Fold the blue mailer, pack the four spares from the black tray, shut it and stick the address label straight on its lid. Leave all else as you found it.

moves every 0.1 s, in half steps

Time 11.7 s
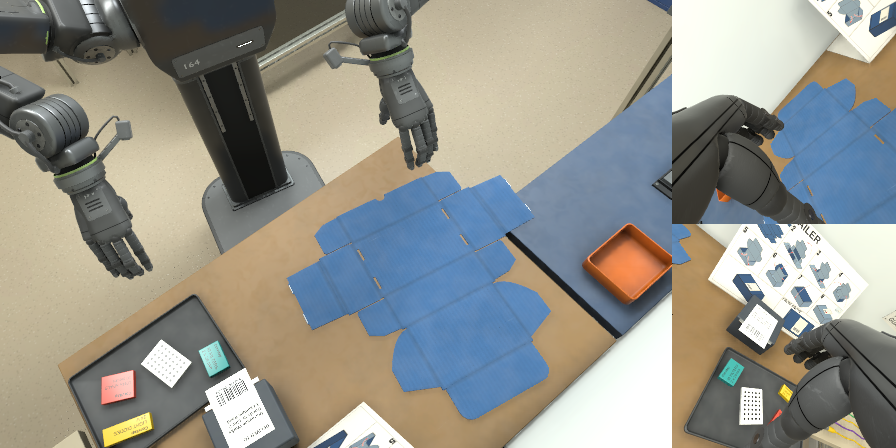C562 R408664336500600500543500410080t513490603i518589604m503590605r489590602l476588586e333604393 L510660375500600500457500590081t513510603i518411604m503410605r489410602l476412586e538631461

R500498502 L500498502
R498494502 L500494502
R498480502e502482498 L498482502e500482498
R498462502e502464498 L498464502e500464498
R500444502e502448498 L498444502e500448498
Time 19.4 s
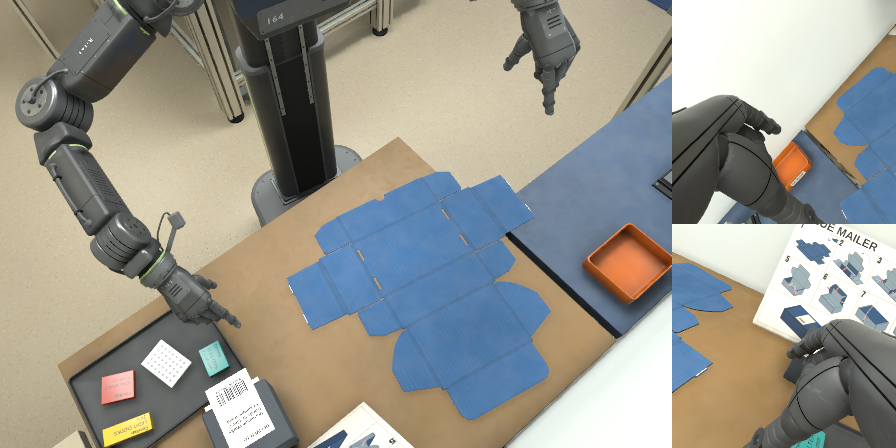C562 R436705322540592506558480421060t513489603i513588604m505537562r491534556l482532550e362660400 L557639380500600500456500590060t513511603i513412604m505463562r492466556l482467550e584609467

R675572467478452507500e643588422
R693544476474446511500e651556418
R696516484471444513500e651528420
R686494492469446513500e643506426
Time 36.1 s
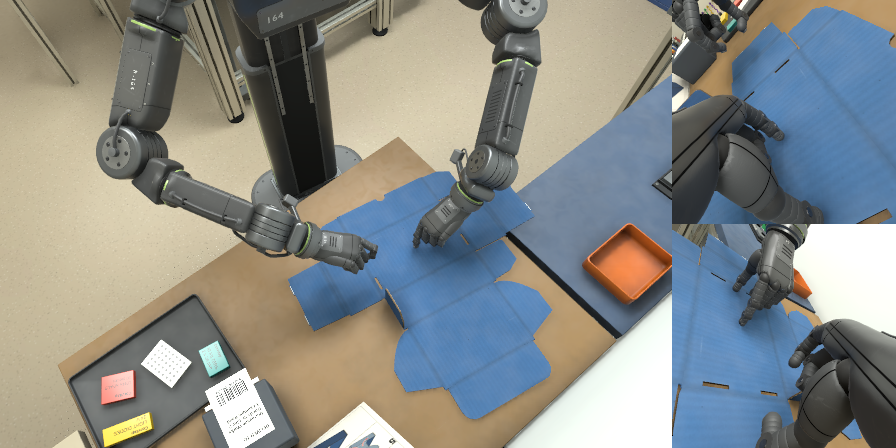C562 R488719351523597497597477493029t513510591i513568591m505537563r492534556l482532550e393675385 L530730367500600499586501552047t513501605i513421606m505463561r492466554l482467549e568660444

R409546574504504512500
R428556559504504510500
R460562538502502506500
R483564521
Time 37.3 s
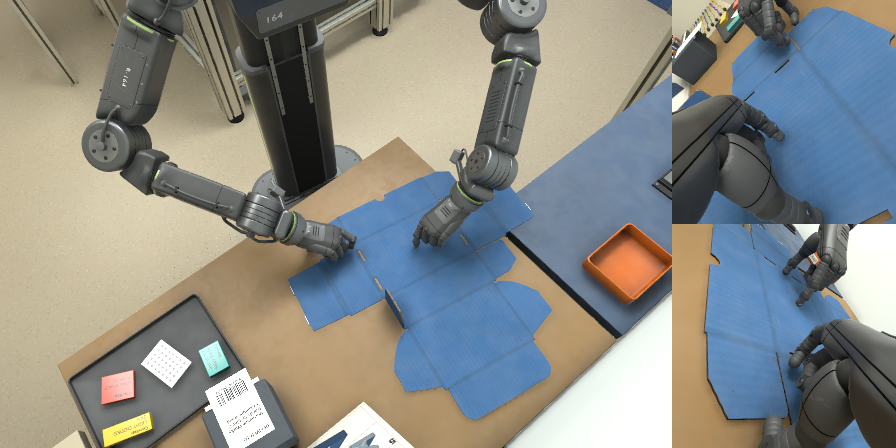C562 R480733362517598498598483491030t511509591i513568591m505537563r492534556l482532550e384677392 L530730367500600499586501552047t513502604i513421606m505463561r492466554l482467549e568660444

R508488504500500498500t503502500
R510480504500500496500
R512466506500498492500t504503499
R518456509500496488500
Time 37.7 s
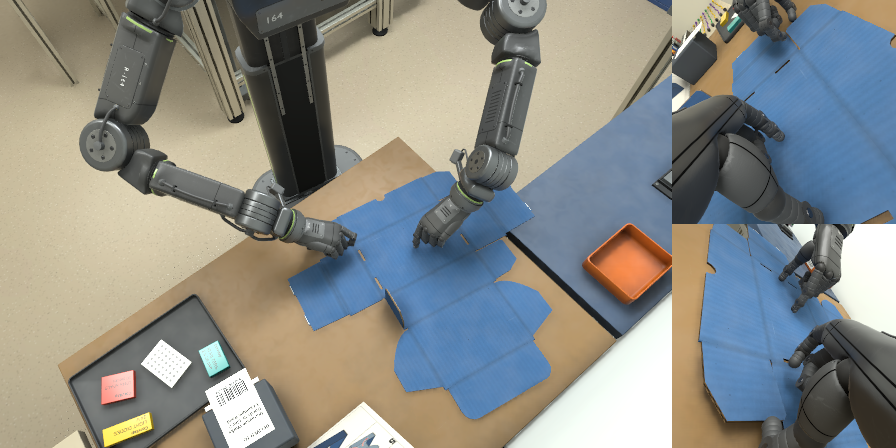C562 R480729362520598498598480492031t511508592i513568591m505537563r492534556l482532550e383676392 L530730367499600499586501552049t513503604i512421606m505463561r492466554l482467549e568660444

R527450515499492486500t504504498
R533448519500490488500
R539452524500488490500t499500500
R547460528500486490500
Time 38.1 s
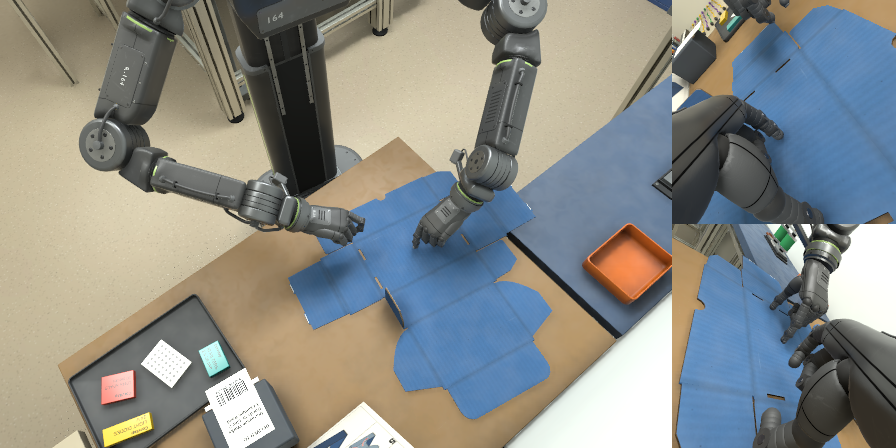C562 R486721366526597499596474497028t514512590i513568591m505537563r492534556l482532550e384675391 L530730367500600499586500552049t513503604i513419606m505463561r492466554l482467549e568660444

R555476532502484492500t499498500
R559490534502484492500t499499500
R559504534502486492500
R557516534500486490500
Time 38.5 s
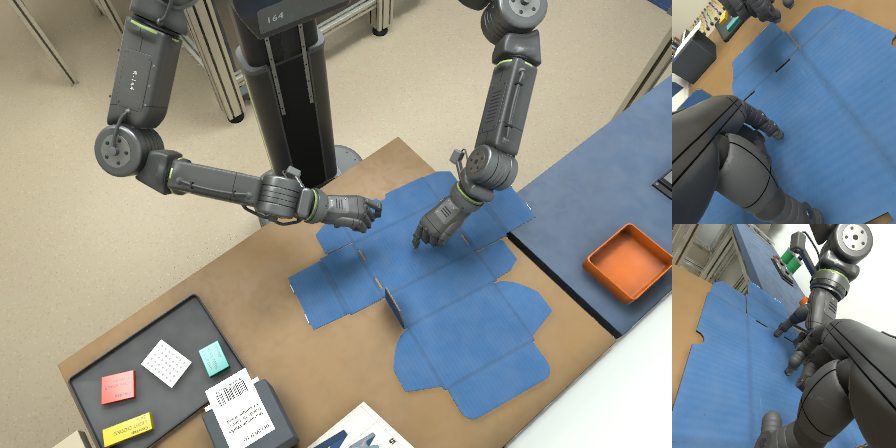C562 R495719371530595502595469505029t513511590i513568591m505537563r492534556l482532550e390678390 L530730367500600499586500552049t513503604i512419606m505463561r492466554l482467549e568660444

R553526530500488492500
R549532526500490494500
R541538522500494496500
R531540517500496498500
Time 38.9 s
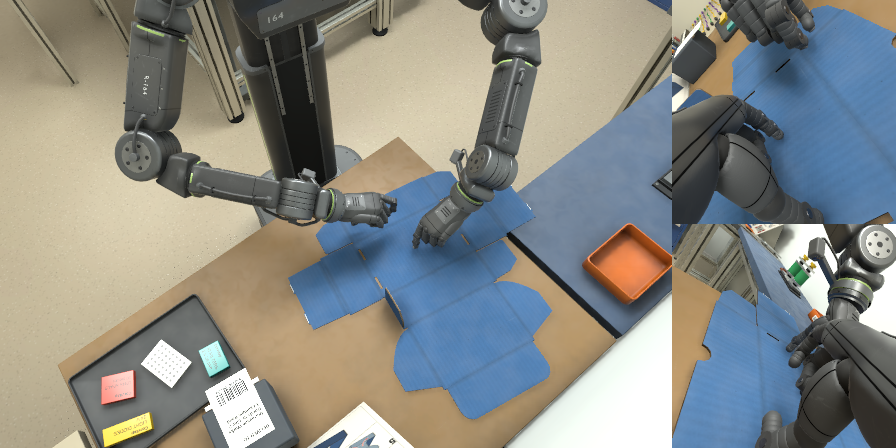C562 R503725375534594504593466511029t513511590i513568591m505537563r492534556l482532550e397683391 L530730367500600499586500552049t513503604i512419606m505463561r492466554l482467549e568660444

R522538511
R514532507
R508522506
hold
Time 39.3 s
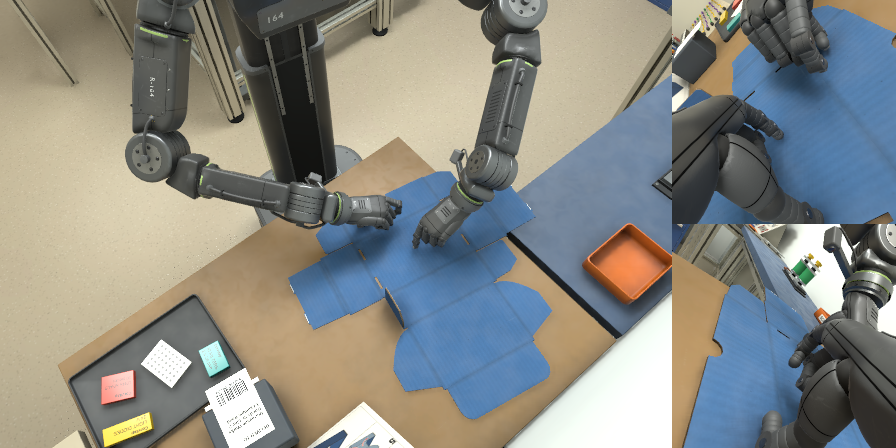C562 R505729377534594504593466511029t513511590i513568591m505537563r492534556l482532550e400685392 L530730367500600499586500552049t513503604i512419606m505463561r492466554l482467549e568660444

hold
hold
hold
R496472496
R488444491
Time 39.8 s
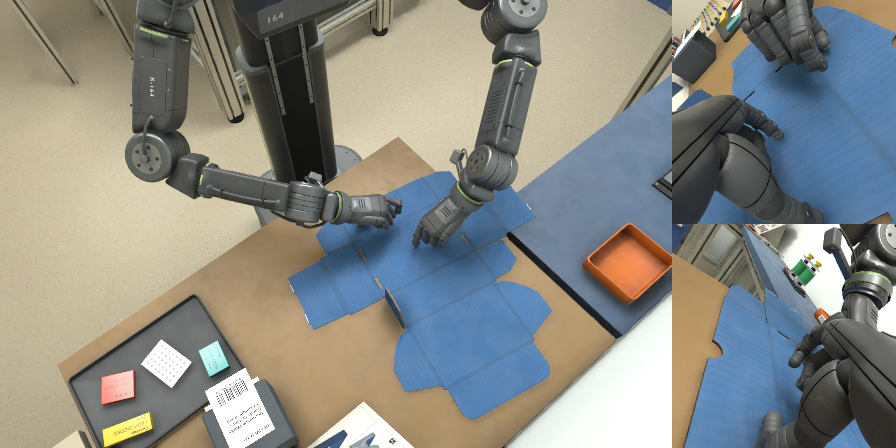C562 R505728376534594504593466511029t513511590i513568591m505537563r492534556l482532550e400685392 L530730367500600499586500552049t513503604i512419606m505463561r492466554l482467549e568660444

R471420477
R452416464
R428436449500508506500
R408468442500516512500e430448491
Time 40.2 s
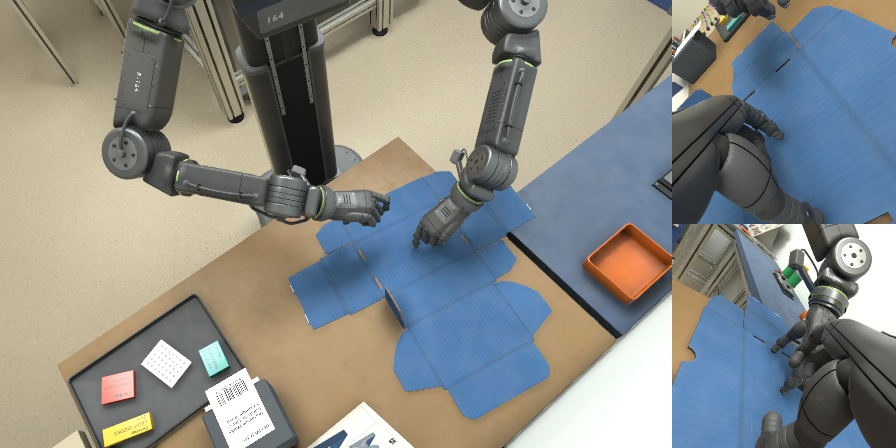C562 R497716370533594503594467509029t513511590i513568591m505537563r492534556l482532550e393679389 L530730367500600499586500552049t513503604i512419606m505463561r492466554l482467549e568660444

R396508442501524520500
R396540448501530524500
R412562460501528524500
R435572471501522520500
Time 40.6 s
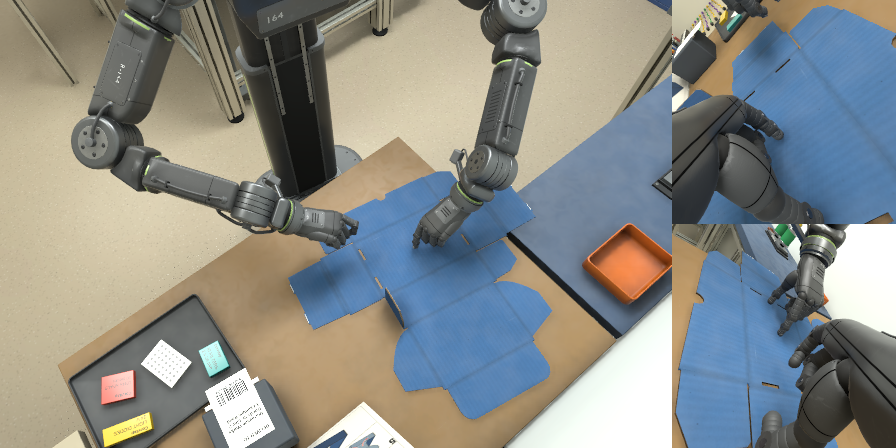C562 R480722362521598499598479494029t513511590i513568591m505537563r492534556l482532550e382673390 L530730367500600499586500552049t513503604i512419606m505463561r492466554l482467549e568660444

R463572483500514512500
R486568495
R500550502
R508530504
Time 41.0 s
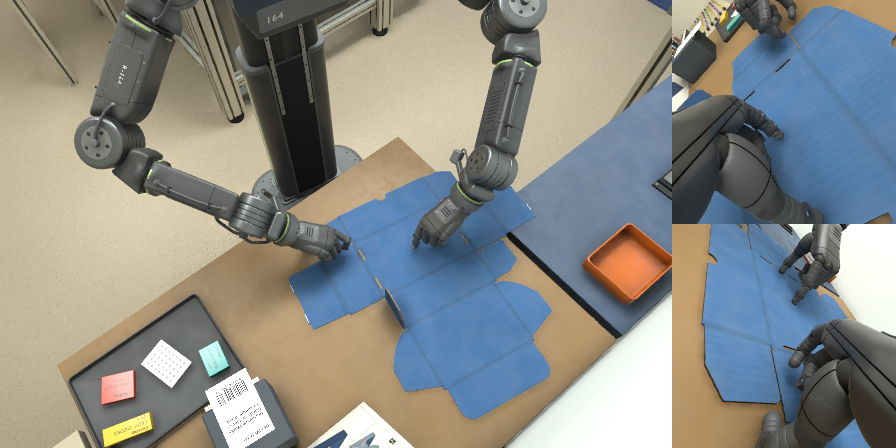C562 R477732361518598499598482490029t513511590i513568591m505537563r492534556l482532550e382675392 L530730367500600499586500552049t513503604i512419606m505463561r492466554l482467549e568660444

R518514507
R527506513
R525502513
R518500509
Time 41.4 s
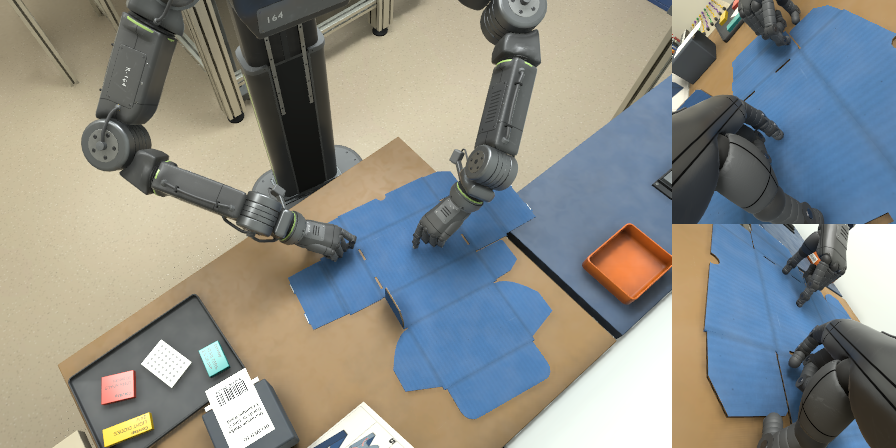C562 R480733362517599498598483490030t511510591i513568591m505537563r492534556l482532550e384677393 L530730367500600499586500552049t513503604i512419606m505463561r492466554l482467549e567660444

R512498506
R510496504t503501500
R510488506500500498500t503502500
R512480506500500496500t504503499
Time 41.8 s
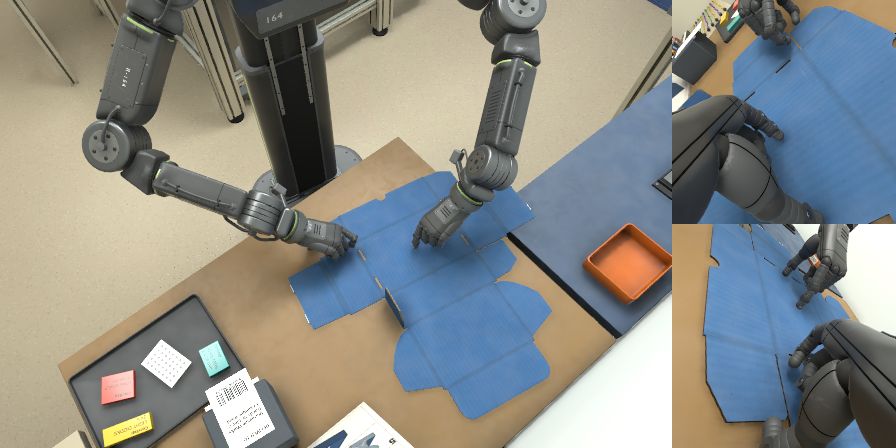C562 R480732363517599498598483490031t510508592i513568591m505537563r492534556l482532550e384677392 L530730367500600499586501552050t513504604i512420606m505463561r492466554l482467549e567660444

R514468507500498492500
R518458509500496488500
R527452513499492486500t504504498
R531450517500490488500t501501500
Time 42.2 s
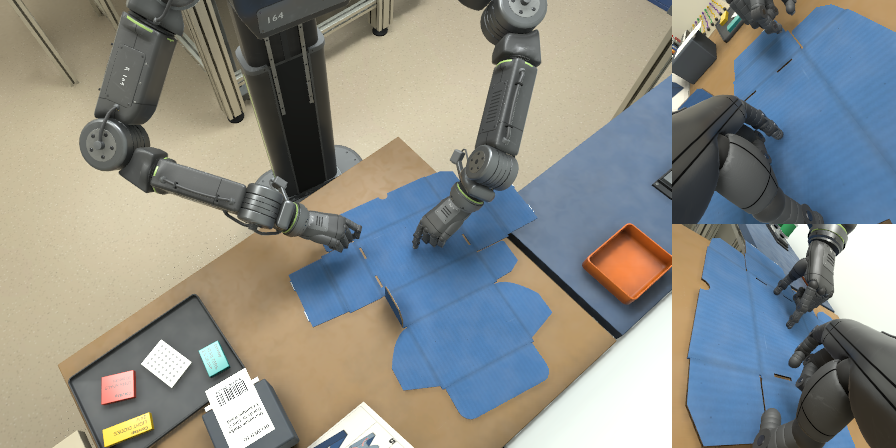C562 R484725364523597499597477493027t515512590i513568591m505537563r492534556l482532550e383676392 L531730367500600499586501552051t512504604i512419605m505463561r492466554l482467549e568660444

R537454523500488490500t499499500
R545458526500486490500
R553472530500486490500t498499500
R559486534500484490500
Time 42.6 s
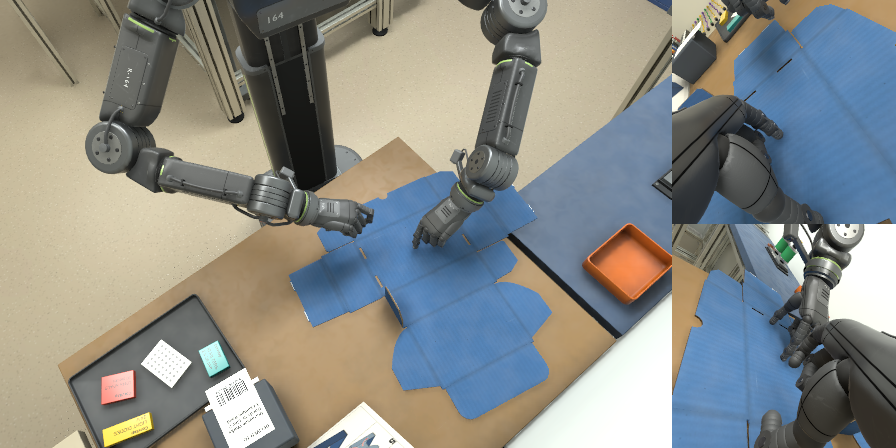C562 R491719368529596500596471501028t513511590i513568591m505537563r492534556l482532550e386676390 L531730367500600499586501552051t512504604i512418605m505463561r492466554l482467549e568660444

R559504534500484492500
R557516534502486492500
R553526530502488492500
R547532526502490494500
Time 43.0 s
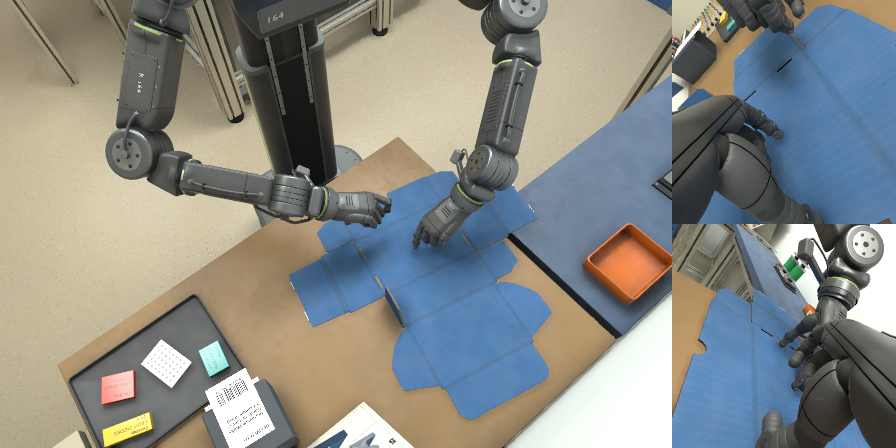C562 R500721374533594503594467508029t513511590i513568591m505537563r492534556l482532550e393680390 L531730367500600499586501552051t512504604i512418605m505463561r492466554l482467549e568660444

R539538520500494496500
R531540515
R522538511
R514532509
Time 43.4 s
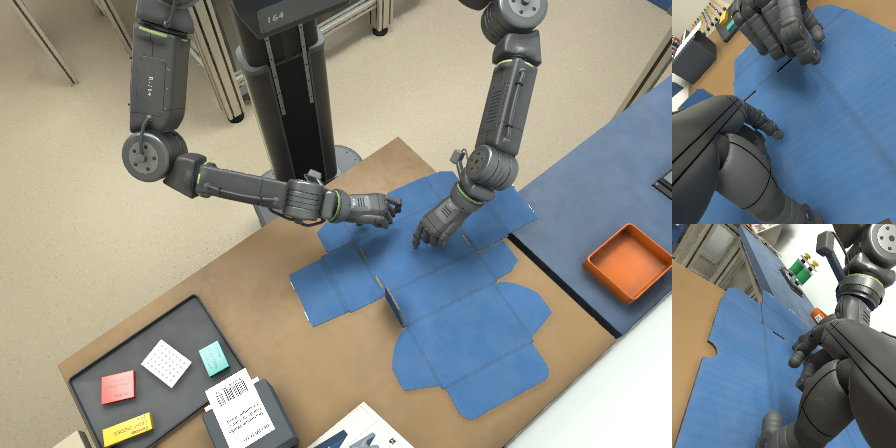C562 R505728376534594504594466510029t513511590i513568591m505537563r492534556l482532550e399684392 L531730367500600499586501552051t512504604i512418605m505463561r492466554l482467549e568660444

R508522506
hold
hold
hold
hold
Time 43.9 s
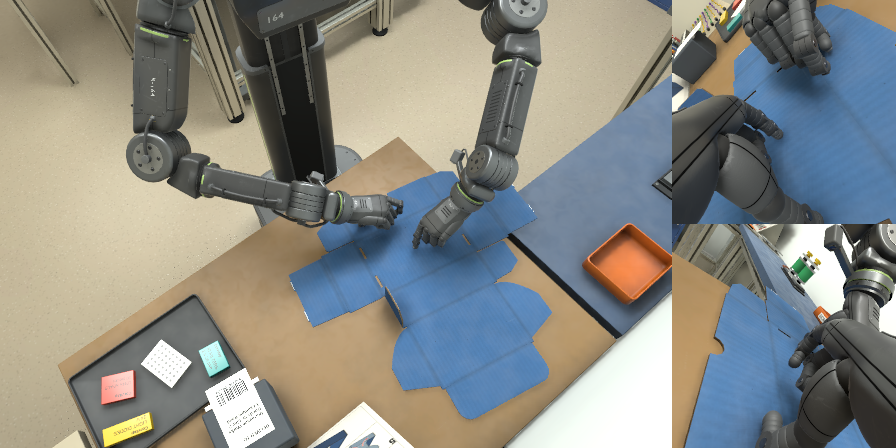C562 R506730377534594504593466510029t513511590i513568591m505537563r492534556l482532550e400685392 L531730367500600499586501552051t512504604i512418605m505463561r492466554l482467549e568660444

R494472496
R488444491
R471420477
R452416464
